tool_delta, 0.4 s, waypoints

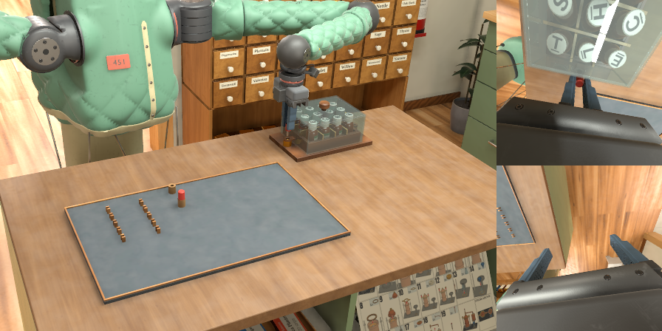R -577 578 1053, 0 100 0, -83 0 -56, 110. L 138 779 1597, 0 100 0, 46 0 -89, 14. Base. Camera 861, 2 50 87, 100 -4 0

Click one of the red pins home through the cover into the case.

R500500500500500500500 L501498508500500500486 B500500500
